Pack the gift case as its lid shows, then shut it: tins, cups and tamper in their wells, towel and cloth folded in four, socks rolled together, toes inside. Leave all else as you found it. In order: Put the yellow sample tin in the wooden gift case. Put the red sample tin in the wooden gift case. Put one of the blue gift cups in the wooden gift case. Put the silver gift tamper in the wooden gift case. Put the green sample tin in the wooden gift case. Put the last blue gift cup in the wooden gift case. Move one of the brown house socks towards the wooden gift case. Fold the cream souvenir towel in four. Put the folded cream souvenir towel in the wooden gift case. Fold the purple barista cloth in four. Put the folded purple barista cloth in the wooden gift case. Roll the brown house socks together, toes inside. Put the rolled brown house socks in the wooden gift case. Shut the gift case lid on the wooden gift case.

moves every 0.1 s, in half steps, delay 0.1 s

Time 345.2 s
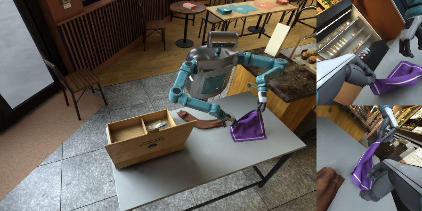C544 R627771472519598497598481494041t515519624i521574625m504575626e529720499 L676744483497596472509528595000t513460625i523452625m503450625e735708569

R508490508498534490500e487482505 L506450482496498500500
R508490508498534490500e489494505 L508448484496498500500
R508490510499534492500 L508450484496498502500
R508488508499536492500 L508452484496498502500
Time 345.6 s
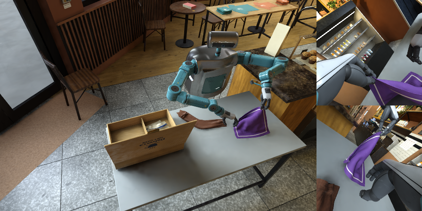C544 R629769473524596490592474470041t515519624i521574625m504575626e525717500 L678733480498595469508531595000t513460625i523452625m503450625e734704568

R508488503498534490500 L508452484496496500500
R508490503498530490500 L507456486e491476495
R505494502497524493500 L504468490498498501500e495482498
R503496501498516496500 L503480492e498488501
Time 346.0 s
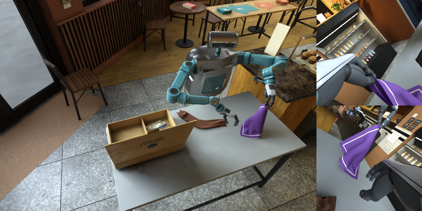C544 R630767474527595483582468452041t515519624i521574625m504575626e525723501 L679724476498594467506534594000t513460625i523452625m503450625e733699567

R503498501 L502492495
hold
hold
hold
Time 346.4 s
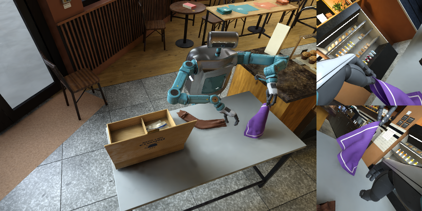C544 R631766474527594480576466444041t515519624i521574625m504575626e526725501 L680720475498594466505534594000t513460625i523452625m503450625e732698567

hold
hold
hold
hold
